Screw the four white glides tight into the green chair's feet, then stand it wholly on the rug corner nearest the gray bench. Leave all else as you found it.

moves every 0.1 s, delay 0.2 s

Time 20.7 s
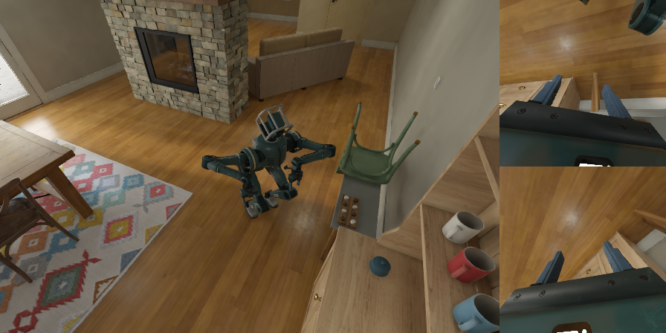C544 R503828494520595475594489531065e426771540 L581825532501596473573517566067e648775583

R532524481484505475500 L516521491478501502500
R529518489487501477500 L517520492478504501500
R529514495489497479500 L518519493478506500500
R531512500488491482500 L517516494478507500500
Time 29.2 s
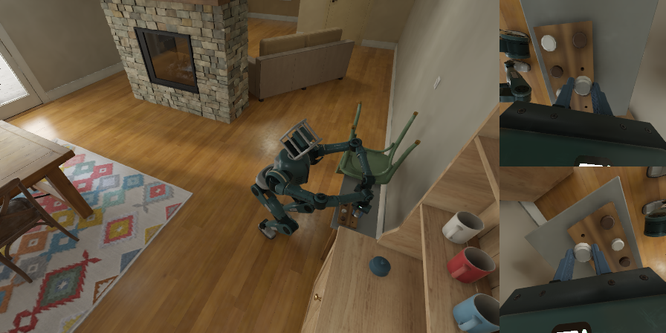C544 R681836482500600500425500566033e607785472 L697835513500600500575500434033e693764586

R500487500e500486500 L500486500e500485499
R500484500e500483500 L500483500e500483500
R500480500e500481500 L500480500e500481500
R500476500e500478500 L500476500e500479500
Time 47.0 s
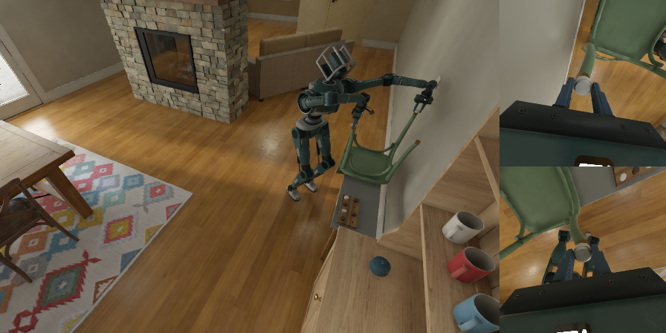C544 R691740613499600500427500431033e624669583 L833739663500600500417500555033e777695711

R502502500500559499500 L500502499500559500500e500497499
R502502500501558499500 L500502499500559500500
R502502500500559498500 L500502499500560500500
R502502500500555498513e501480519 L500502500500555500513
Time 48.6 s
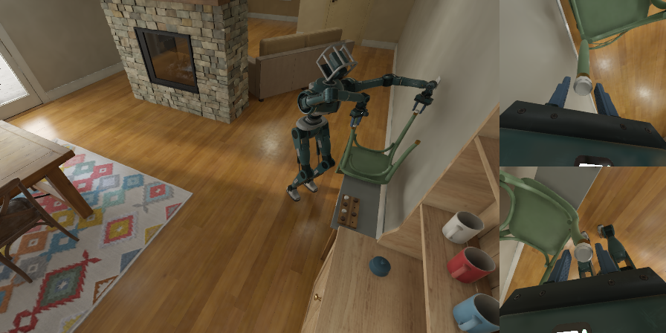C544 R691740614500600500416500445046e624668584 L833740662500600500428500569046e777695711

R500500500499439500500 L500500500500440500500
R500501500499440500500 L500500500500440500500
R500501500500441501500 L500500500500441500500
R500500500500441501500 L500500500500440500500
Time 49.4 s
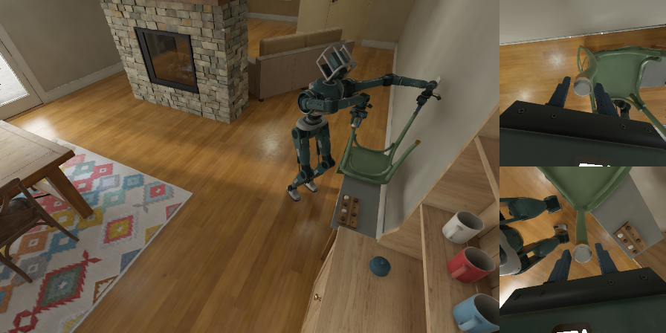C544 R691740614500600500579500439046e626681577 L833739662500600500457499410046e777695711

R500501500499441500500 L500501500501441500500
R500500500499440501500 L500500501501440500500
R500500500499440501500e503510498 L500500500500439500500e499496500
R500500500500440500500 L500500500500440500500
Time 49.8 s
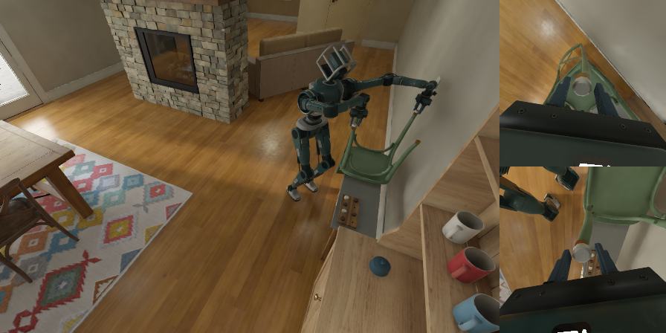C544 R691740614500600500599500511046e627688575 L833740662500600500533500405046e777694711

R500500500500440500500 L500499500500440500500
R500500500499440500500 L500500500500440500500
R500501500499441500500e503508499 L500501500500441500500
R500501501499445501476 L500500500500445500476
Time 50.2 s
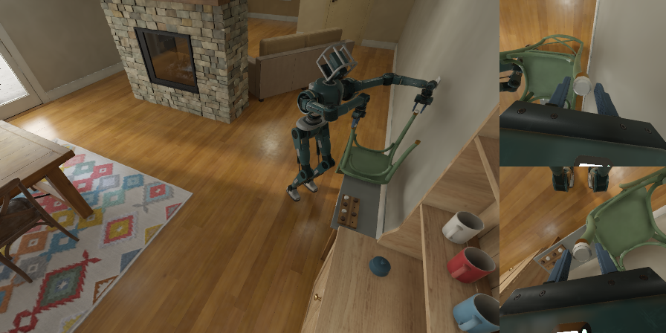C544 R691740614501600500544500590046e628693573 L833740662500600500597500477046e777693711

R500500500499465501500 L500500500500464500500
R500500500500486500500
hold
R500500500
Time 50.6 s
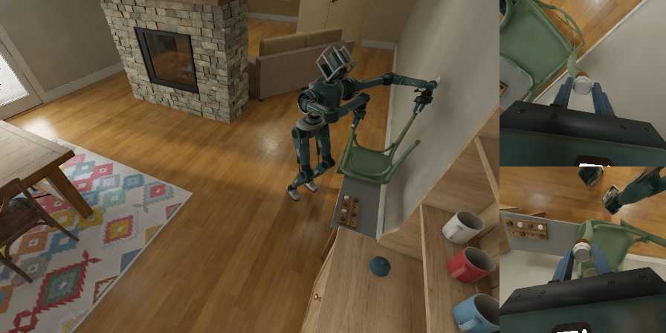C544 R691740614500600500503500600033e628695573 L833740662500600500598500519033e777693711

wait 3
R500500500501525500500 L500500500500525500500
R500500500501550500500 L501500500500549500500
R500500500501559500500 L501500500500559500500
R500500501501560499500e496487502 L501500500500560500500e499498499
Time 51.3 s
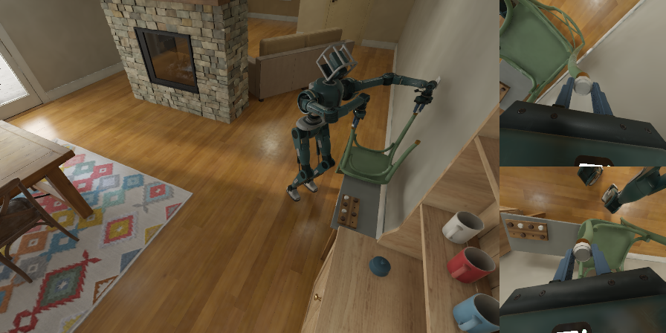C544 R691740613500600500527500596033e628693573 L833740662500600500600500495033e777694711

R500500501501560499500 L501500500500560500500
R500500501501560499500 L501500500500560500500
R501500501501559499500 L501500500500560500500
R501500501501559498500e496487503 L501500500500560500500
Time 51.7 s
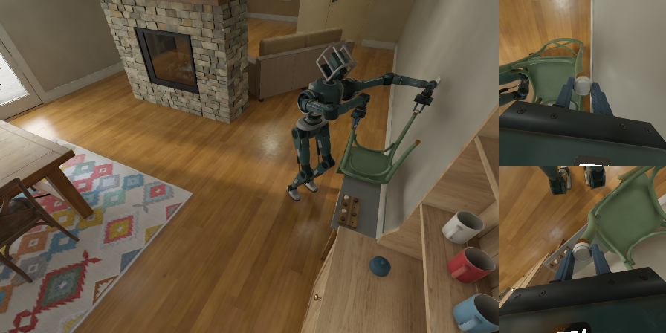C544 R691741613499600499596501528033e627688575 L833740662500600500550500413033e777694711

R501500501501560498500 L501500500500561500500
R502500501501560498500 L501500500500560500500
R502500501501560498500e497486505 L501500499500560500500
R502500501500559498500 L501500499500560500500
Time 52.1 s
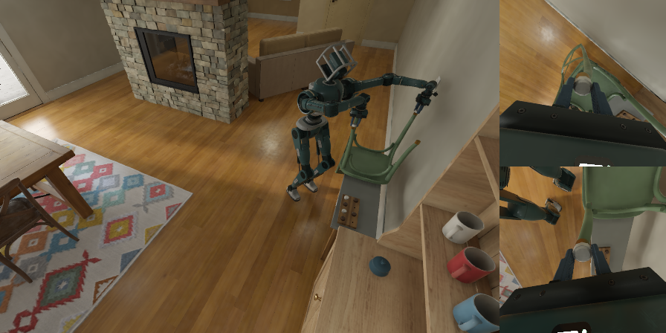C544 R690741613499600500588501453033e626683576 L833740662500600500474500403033e777695711

R503500501500560498500 L501500499500560500500e500498499
R503500501500559498500 L501500499500559500500
R503500501500559498500 L501500499500560500500
R503500500500560498500e498483509 L501500499500561500500
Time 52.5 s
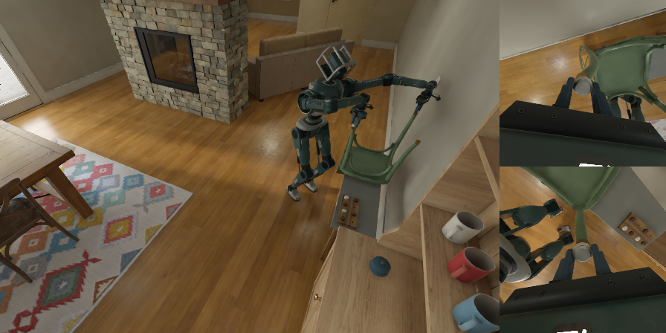C544 R690741613499600500520501402033e625677578 L833740662500600500409500458033e777695711

R503500500500560499500 L501500499500560500500
R503500500500560499500 L501500499500560500500
R503500500500559499500 L500500499500559500500e500498500
R503500499500560499500e500479515 L500500499500560500500
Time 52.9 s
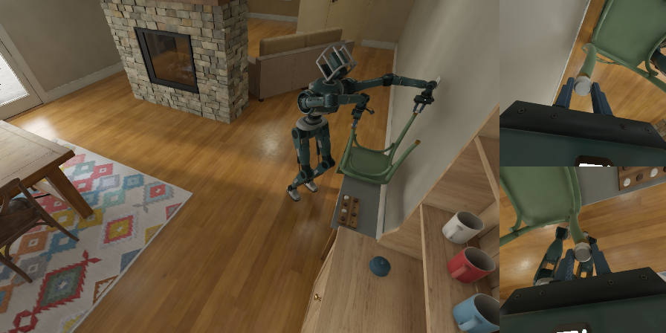C544 R690741614499600501436500423033e624670582 L833740662500600500411500545033e777696711

R503500499500559499500 L500500499500559500500
R502500499500560499500 L500500499500560500500
R502500499500560499500 L500500499500560500500
R502499499500555499513 L500500500500556500513
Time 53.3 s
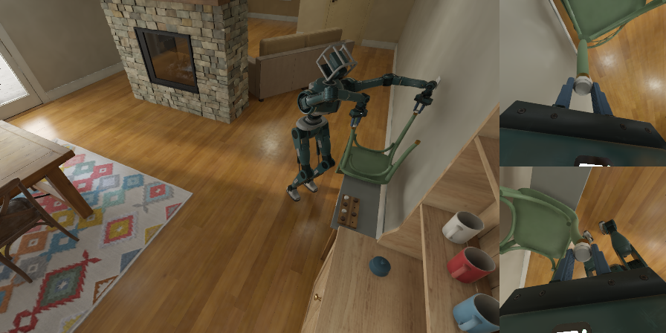C544 R691741614499600501400499501033e624662588 L833740662500600500478500598033e777696712

R502499499500535499500 L500500500500536500500
R500500500
R500501500500502500500
R500500500500496500500 L500500500500496500500
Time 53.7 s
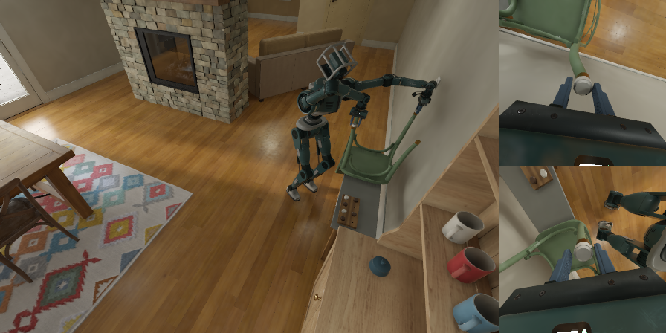C544 R691741614500600500421500561046e625657593 L833740662500600500542500591046e777696712

R500500500499475500500 L500500500500475500500
R499500500499453500500 L500500500500453500500e500496499
R500500500500443500500 L500500500500443500500
R500500500500440500500 L500500500500440500500
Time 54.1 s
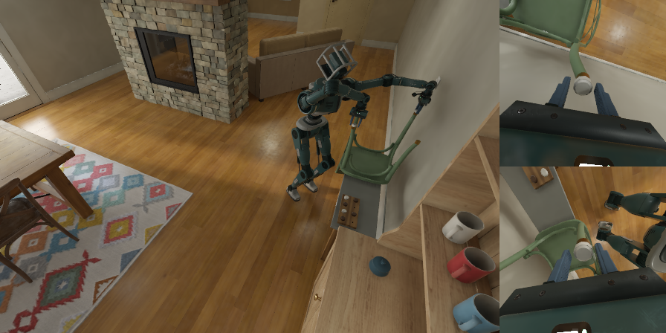C544 R691741614500600500408500540046e624660590 L833740662500600500518500598046e777696712

R500500500499441500500 L500501500500440500500
R500501500499440500500e501516489 L500500500500440500500
R500500499499441500500 L500500500500441500500
R500500500499440500500 L500500500500440500500
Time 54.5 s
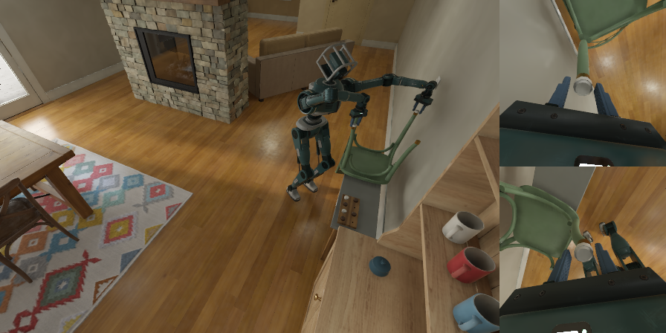C544 R691741614500600500411500455046e624668583 L833740662500600500436500577046e777695711

R500500500499440500500 L500500500500440500500e499496500
R500500500499441501500 L500500500500440500500
R500500500499440501500 L500499500500439500500
R500501500500440500500 L500500500500440500500
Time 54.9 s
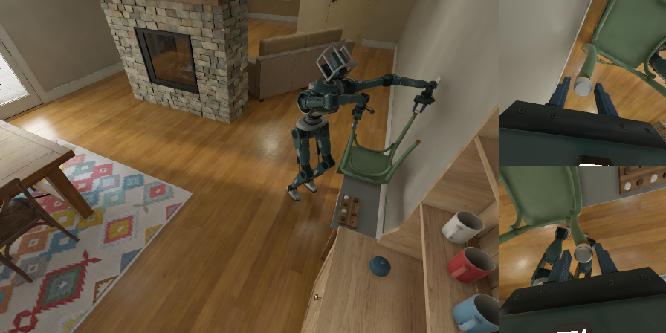C544 R691741614500600500479500402046e625676579 L833740662500600500400500499046e777694711

R500501500500440500500e501513494 L500501500500440500500
R500500500499440500500 L500500500500440500500
R500500500499440500500 L500500500500441500500
R500500500500440501500 L500500500500440500500
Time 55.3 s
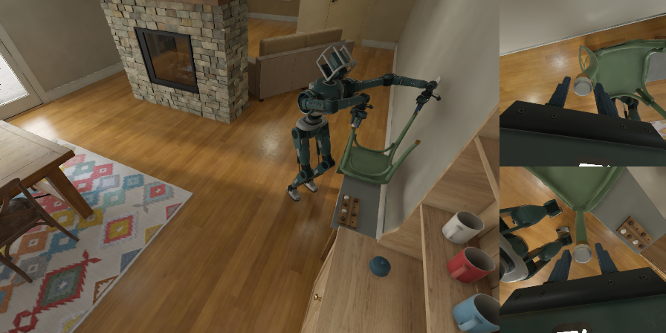C544 R691741614500600500563500422046e626682576 L833740662500600500438500421046e777694711

R500500500500440501500 L500500500500440500500e499497501
R500500500499441500500 L500500500500440500500
R500501500499440500500 L500500500500440499500
R500501500499440500500e502510498 L500500500500440500500
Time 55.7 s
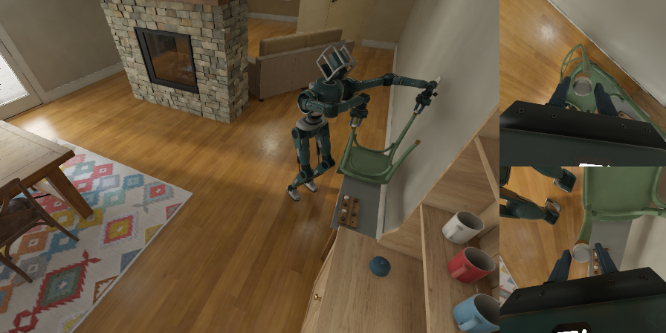C544 R691741614500600500600500500046e627688574 L833740662500600500522500402046e777694711

R500500500500440501500 L500500500500440500500
R500500500500441501500 L500500500500440500500
R500500500499441500500 L500500500500441500500e499496500
R500500500499444500477 L500500500500445500476
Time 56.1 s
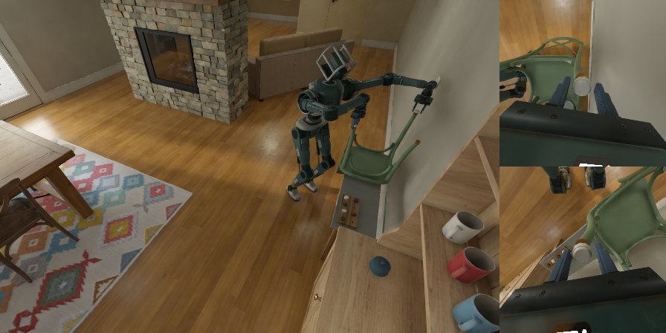C544 R691741614500600500554500584046e628693573 L833740662500600500594500467046e777694712

R500500500500465500500 L500499500500465500500
R500500500500488500500
hold
L500500500500500500500
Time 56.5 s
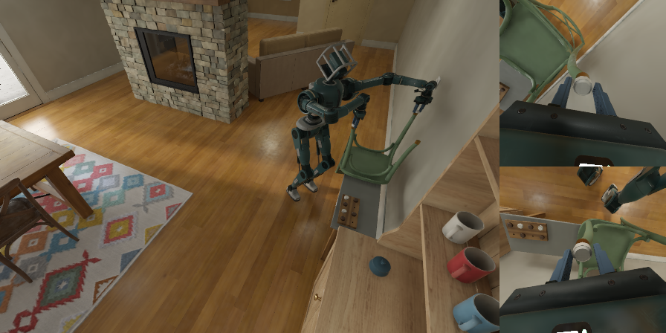C544 R691741614500600500504500600033e628696573 L833740662500600500598500519033e777693711

R500500500500500500500
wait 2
R500500500500525500500e498492501 L500500500500525500500
R500500500500549500500 L500500500500550500500
R500500500500559500500 L501500500500559500500
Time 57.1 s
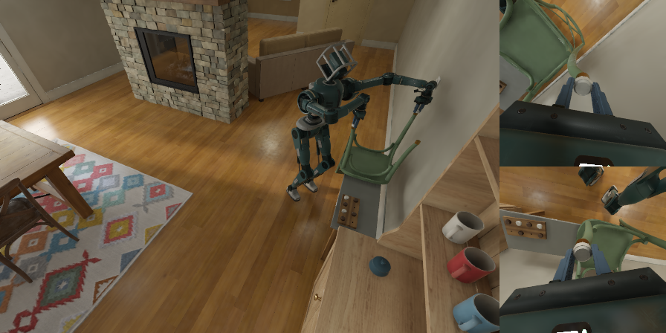C544 R691741614500600500507500600033e628695573 L833740662500600500599500515033e777693712

R500500500501559500500 L501500500500559500500
R500500501501560500500 L501500500500560500500
R500500501501560500500e497486503 L501500500500560500500e500498499
R501500501501560499500 L501500500500560500500
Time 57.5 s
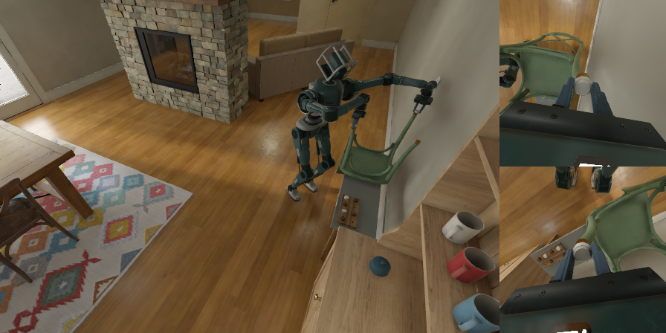C544 R691741613500600500581500559033e627691574 L833740662500600500575500434033e777694712

R501500501501560499500 L501500500500560500500
R501500501501560499500 L501500500500560500500
R502500501501560499500e497486504 L501500500500560500500
R502500501501560498500 L501500500500561500500
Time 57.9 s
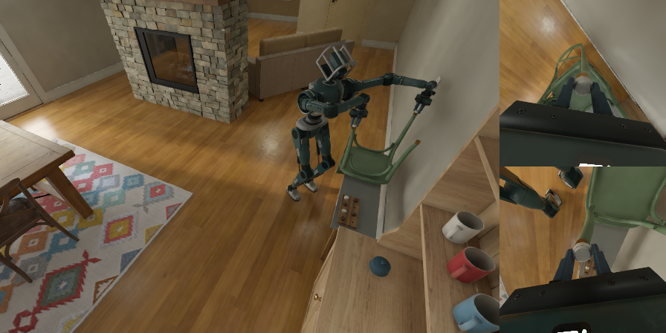C544 R691741613499600500597501475033e626685575 L833740662500600500497500400033e777694712

R502500501500560498500 L501500500500560500500
R503500501500561498500 L501500499500560500500
R503500501500560498500e498484507 L501500499500560500500e500498499
R503500500500559499500 L501500499500560500500
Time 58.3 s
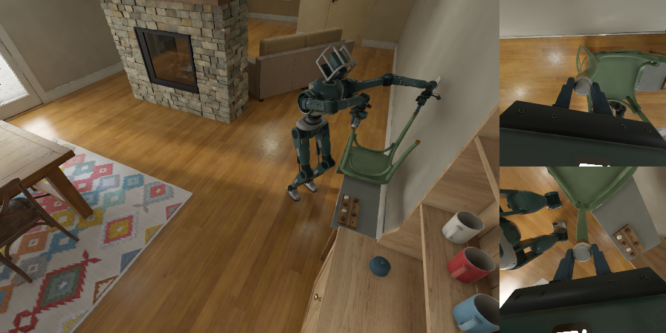C544 R690741613499600500541501409033e625679577 L833740662500600500420500440033e777695711

R503500500500559499500 L501500499500560500500
R503500500500560498500e498483510 L501500499500560500500
R503500500500560499500 L501500499500560500500
R503500499500560499500 L500500500500560500500
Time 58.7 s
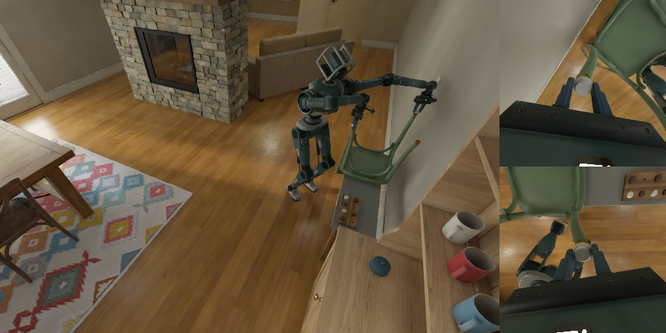C544 R690741614499600500445500416033e624672581 L833740662500600500406500535033e777695711

R503500499500560499500 L500500500500560500500e500498501
R503500499500559499500 L500500499500559500500
R502500499500560499500e500479516 L500500499500560500500
R502499499500560499500 L500500500500560500500
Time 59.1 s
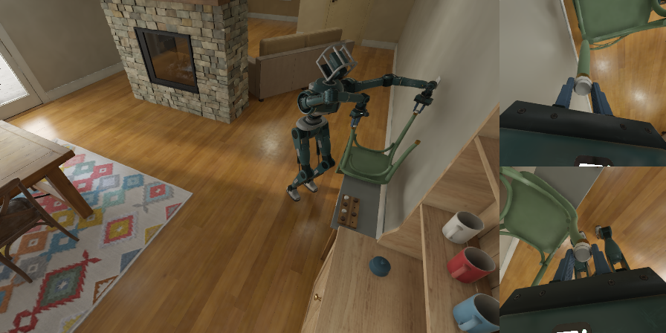C544 R690741614499600500402499479033e624665586 L833740662500600500457500590033e777695711

R502499499500556499513 L500500500500557500513
R502499499500535499500 L500500500500535500500
L500500500500512500500
L500501500500502500500
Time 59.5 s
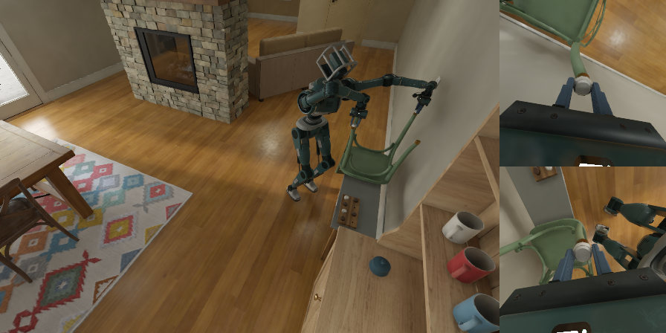C544 R691741614500600500418499557043e625658592 L833740662500600500538500593040e777696711

R500500500500496500500 L500500500500496500500
R500500500499476500500 L500500500500475500500
R500500500499453500500 L501500500500453500500
R499501500500442500500 L500500500500443500500e500497499
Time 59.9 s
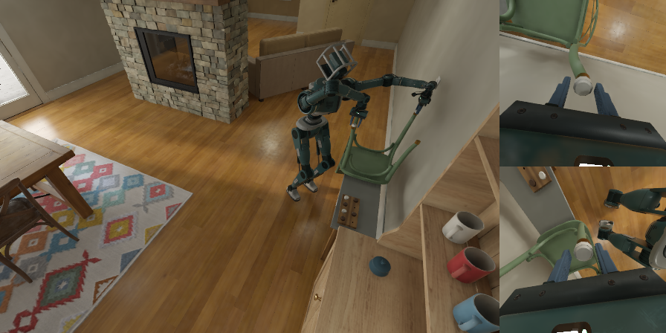C544 R691741614500600500413500549046e625659591 L833740662500600500528500596046e777696712

R499501499500441500500 L500500500500441500500
R500500499499441500500 L500500500500440500500
R500500500499440500500 L500500500500440500500
R500500500499440500500e501515490 L500500500500440500500
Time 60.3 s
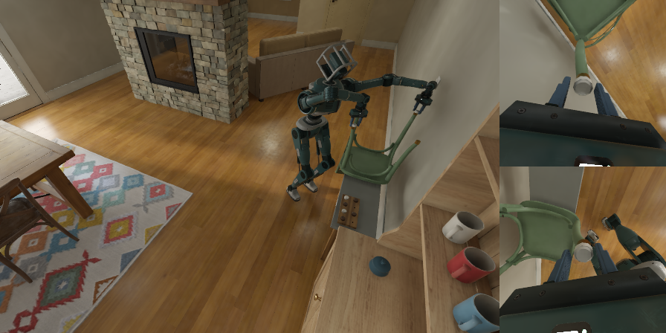C544 R691741613500600500403500475046e624667584 L833740662500600500454500589046e777696711

R500501500499440500500 L500500500500440500500
R500500500499441501500 L500500500500440500500e499497500
R500500500499440501500 L500500500500439499500
R500500500500440500500 L500500500500440499500
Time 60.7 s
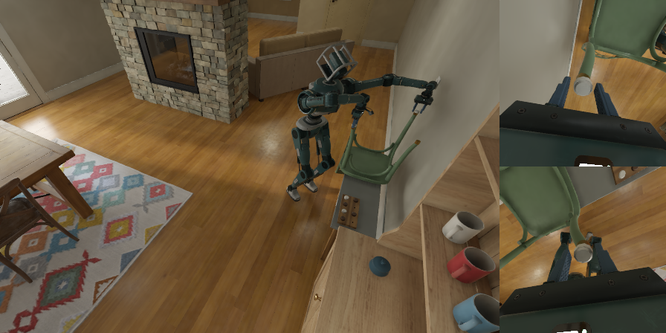C544 R691741614500600500458500409046e625674580 L833740662500600500402500521046e777695711

R500500500500441500500 L500500500500441500500
R500500500499440500500e502513495 L500500500500440500500
R500501500499440500500 L500500500500440500500
R500501500499440501500 L500500500500440500500e498496501
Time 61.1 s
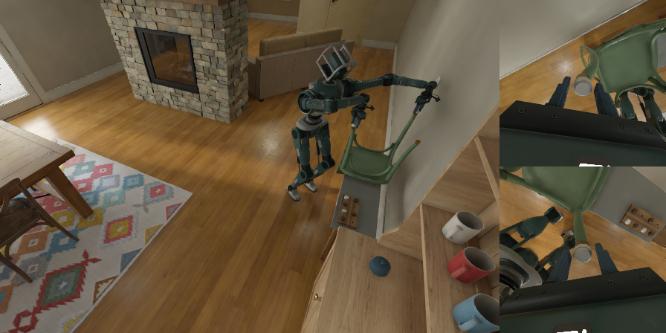C544 R691741614500600500544500410046e625681577 L833740662500600500422500437046e777695711

R500500500500440501500 L500500500500440500500
R500500500500441500500 L500500500500441500500
R500500500500440500500 L500500500500440500500
R500500500499440500500e502509498 L500500500500440500500
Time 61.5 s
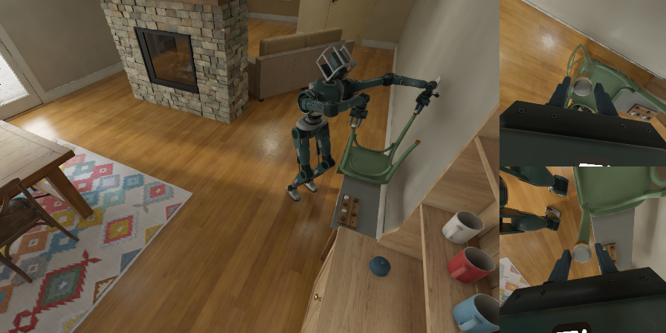C544 R691741614500600500598500478046e626688575 L833740662500600500500500400046e777694711

R500500500499440500500 L500500500500440500500
R500500500499441501500 L500500500500441500500
R500501500499440501500 L500500500500439500500e499496500
R500501500499440500500 L500500500500440500500
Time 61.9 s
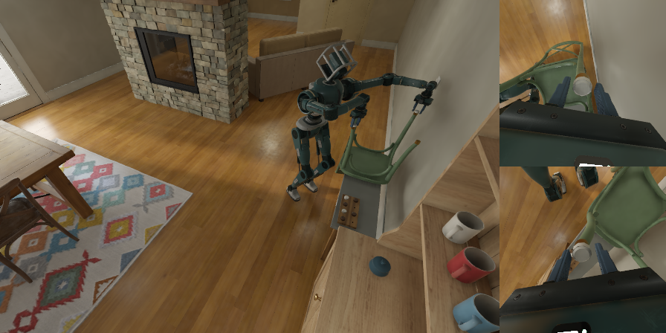C544 R691741614500600500571500570046e627692574 L833740662500600500584500446046e777694711

R500500500500444500476 L500499500500444500476
R500500500500465500500 L500500500500465500500
R500500500500487500500 L500501500500487500500
hold
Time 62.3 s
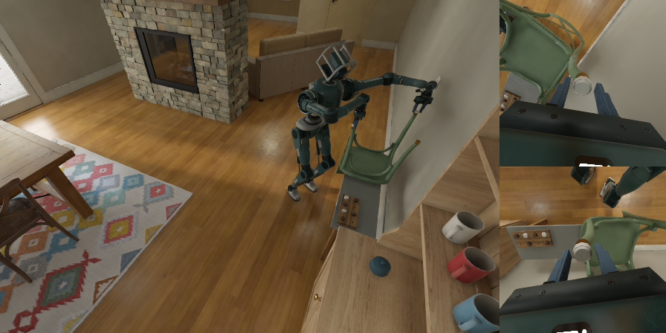C544 R691741613500600500508500600037e628696573 L833740662500600500599500514041e777693711

hold
hold
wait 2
R499500500500525501500e499492501 L500500500500525500500
R499500500500550500500 L500500500500550500500
